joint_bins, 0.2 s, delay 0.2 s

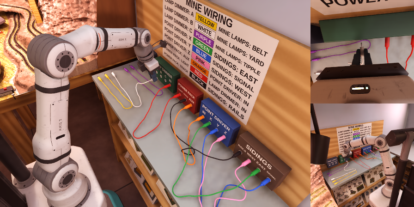R joints -24 14 98 -7 55 27, 567 199 88, 25 -1 -97, 0 -100 1, 11. Torso joints 311. Camera 150 -527 727, 36 62 -69, 86 -52 -2

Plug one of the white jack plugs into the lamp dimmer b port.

129 130 124 128 129 127 0 128
